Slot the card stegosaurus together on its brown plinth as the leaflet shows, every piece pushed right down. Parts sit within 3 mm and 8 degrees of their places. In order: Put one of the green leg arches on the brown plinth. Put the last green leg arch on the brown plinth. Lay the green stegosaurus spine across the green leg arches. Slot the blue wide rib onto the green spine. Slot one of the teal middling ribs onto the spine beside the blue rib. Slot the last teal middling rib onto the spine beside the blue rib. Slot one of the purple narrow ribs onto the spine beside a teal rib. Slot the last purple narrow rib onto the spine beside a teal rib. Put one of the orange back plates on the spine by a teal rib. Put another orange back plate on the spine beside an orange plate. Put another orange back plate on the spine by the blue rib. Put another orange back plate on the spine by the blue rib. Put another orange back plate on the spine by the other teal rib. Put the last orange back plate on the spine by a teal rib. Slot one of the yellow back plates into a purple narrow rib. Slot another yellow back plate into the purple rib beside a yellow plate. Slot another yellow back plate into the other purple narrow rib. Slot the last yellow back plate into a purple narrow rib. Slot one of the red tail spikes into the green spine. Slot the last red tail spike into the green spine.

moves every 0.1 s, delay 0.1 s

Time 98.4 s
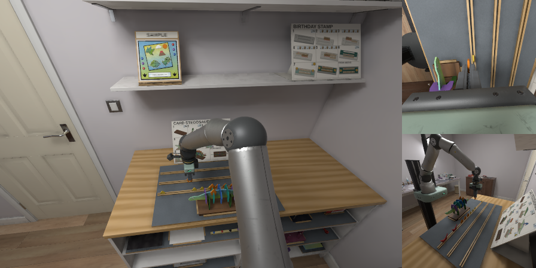C533 R490658387500600501488499599003e529550321

R538465480
R541470478
R544477476
R546485475
R543497477
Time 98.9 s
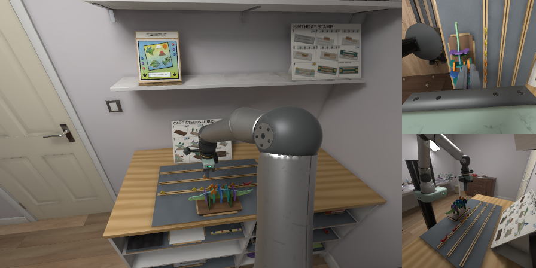C533 R514643374500600501488499599003e539537302

R537509480
R525518487
R514522493
R506518498
R501512500
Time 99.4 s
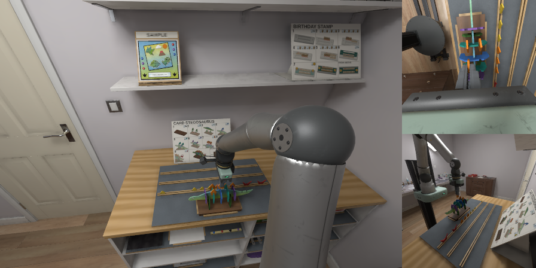C533 R526651368500600500488500599003e543536299

R499506500
hold
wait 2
R501500500
R501502500
R501503500
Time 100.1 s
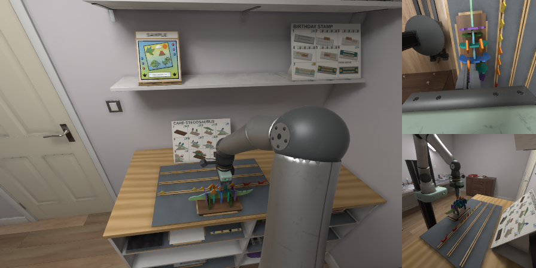C533 R526653368500600500488500599003e543536301

R500504500
R500505500
R500505500
R500505500
R500505500
